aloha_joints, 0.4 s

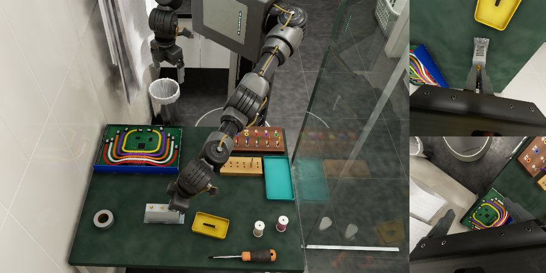R joints 142 -8 -129 101 -34 42 -158, 456 12 236, 0 0 -100, 0 100 0, 110. L joints 74 8 26 26 -10 -92 -67, 778 331 90, 20 -34 -92, 86 51 0, 8. Torso joints 656. Camera 1111 763 1077, -47 -42 -77, -66 75 0
[1.288, 0.140, 0.457, 0.447, -0.166, -1.612, -1.162, 0.07, 2.474, -0.133, -2.250, 1.762, -0.599, 0.741, -2.757, 1.00, 0.656]

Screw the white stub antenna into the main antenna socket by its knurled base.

[1.197, 0.088, 0.433, 0.670, -0.113, -1.668, -1.027, 0.20, 2.475, -0.132, -2.250, 1.763, -0.599, 0.741, -2.757, 1.00, 0.656]
